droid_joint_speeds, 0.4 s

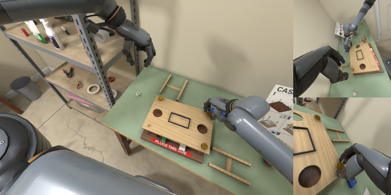R joints 19 55 -41 119 38 -58 25, 530 -159 931, -1 -2 -100, 85 52 -2, 31, tips 17 23 123, 26 69 124, 6 70 124, -13 42 62. L joints 86 98 -70 128 126 -56 -25, 469 178 1198, 0 0 -100, -34 94 0, 32, tips 17 -22 123, 26 -71 125, 6 -71 125, -13 -40 66. Torso joints 747. Base. Camera 119 25 1494, 57 20 -80, 34 -94 0

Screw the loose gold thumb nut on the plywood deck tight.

[0.63, 0.09, -0.14, -0.58, 1.99, -0.19, -2.65, 0.70, 0.000, 0.000, 0.000, 0.000, 0.000, 0.000, 0.000, 0.000, 0.000, 0.000, -0.002, 0.007, 0.00, 0.00, 0.00, 0.00, 0.00, 0.00, 0.00, 0.66, 0.000, 0.000, 0.000, 0.000, 0.000, 0.000, 0.000, 0.000, 0.000, 0.000, 0.000, 0.000, 0.000, 0.000, 0.000, 0.000]
